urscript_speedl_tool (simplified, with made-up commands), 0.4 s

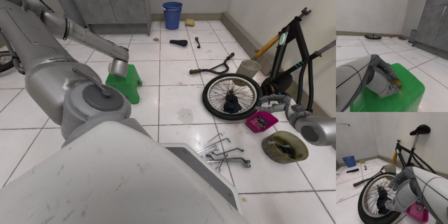R 450 426 340, -41 71 58, 71 -15 68, 37, tips 14 24 135, 25 77 136, 7 77 135, -11 43 72. L -322 482 687, 14 73 67, 96 6 -26, 18, tips 15 -32 135, 26 -65 135, 7 -68 136, -11 -44 70. Camera 698, 0 82 57, 100 0 0

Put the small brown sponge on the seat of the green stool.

right: speedl(in_tool([0.000, 0.000, 0.000, 0.00, 0.00, 0.00]), a=5)
right: rq_move(165)
right: set_thumb([0.000, 0.000, 0.000])
right: set_index([0.000, 0.000, 0.000])
right: set_middle([0.000, 0.000, 0.000])
right: set_ring([0.000, 0.000, 0.000])
left: speedl(in_tool([0.000, 0.000, 0.000, 0.00, 0.00, 0.00]), a=5)
left: rq_move(153)
left: set_thumb([-0.006, 0.044, 0.002])
left: set_index([0.000, -0.046, 0.003])
left: set_middle([0.001, -0.049, 0.004])
left: set_ring([0.000, 0.000, 0.002])
